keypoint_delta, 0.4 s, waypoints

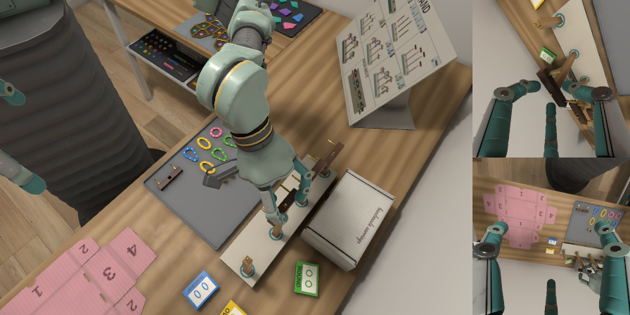R -290 254 167, 0 100 0, 87 0 50, 142, tips 0 -82 147, 71 41 147, -71 41 147. L 69 472 189, 35 88 -31, -67 47 57, 40, tips 0 29 146, 24 -14 146, -24 -15 146. Base. Camera 690, -3 86 52, 100 3 0

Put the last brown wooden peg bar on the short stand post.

R500500500500500500500500500 L497486501510493492491507509t500490497i489507495m512508496 B500500500
